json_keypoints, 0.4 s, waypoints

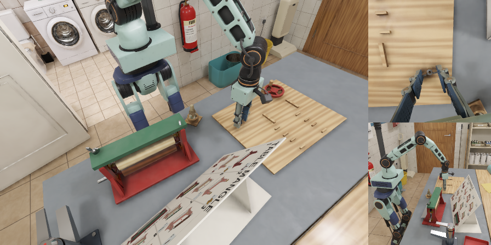R 530 192 860, 0 0 -100, 22 -98 0, 36. Base. Camera 848 -196 1407, -60 27 -75, 52 85 -11
{"arm": {"points": [529.9, 191.7, 979.6, 524.1, 219.2, 859.5, 536.7, 164.1, 859.6]}, "base": [0.0, 0.0, 0.000]}

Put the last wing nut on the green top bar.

{"arm": {"points": [530.1, 191.2, 1005.4, 525.6, 214.0, 885.4, 535.9, 168.4, 885.4]}, "base": [-0.1, 0.2, 0.000]}
